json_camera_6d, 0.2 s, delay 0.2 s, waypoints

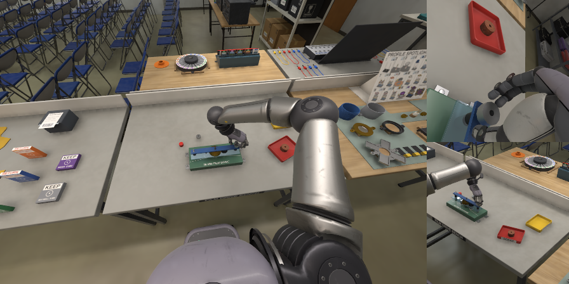R 108 10 661, 0 57 82, 98 17 -12, 35, tips 12 16 104, 20 63 106, 5 63 105, -8 34 55. Base. Head -8 55. Camera 1451, 0 -57 -82
{"arm": {"position": [0.108, 0.010, 0.661], "rotation": [0.208, -0.807, 0.553, 0.978, 0.172, -0.118], "gripper": 0.035, "thumb": [0.012, 0.016, 0.104], "index": [0.020, 0.063, 0.106], "middle": [0.005, 0.063, 0.105], "ring": [-0.008, 0.034, 0.055]}, "base": [0.000, 0.000, 0.000], "head": [-0.138, 0.960]}

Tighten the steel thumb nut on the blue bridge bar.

{"arm": {"position": [0.109, 0.009, 0.660], "rotation": [-0.736, -0.555, 0.388, 0.677, -0.607, 0.416], "gripper": 0.034, "thumb": [0.012, 0.016, 0.104], "index": [0.020, 0.063, 0.105], "middle": [0.005, 0.063, 0.105], "ring": [-0.008, 0.034, 0.055]}, "base": [0.000, 0.000, 0.000], "head": [-0.120, 0.942]}
